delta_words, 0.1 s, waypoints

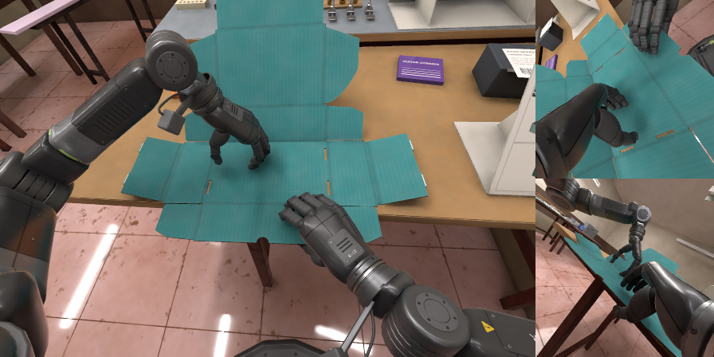R 12 419 200, -40 72 56, -42 -69 59, 40, tips 16 18 125, 21 73 125, 4 73 126, -12 74 122, -27 76 109. L -96 400 343, -21 98 0, -98 -21 1, 55, tips 15 -9 124, 21 -77 125, 4 -81 124, -12 -86 121, -28 -87 109. Base. Head 21 41. Camera 1203, -7 80 59, 100 8 0

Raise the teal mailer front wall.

R right 1 away 1 tipaway 0 close 3t498504499i500500500m500501500r500500500l500500500 L down 5 tipleft 1 open 10t501501500i500487501m500494502r500501500l500501500 B500499500 E499500
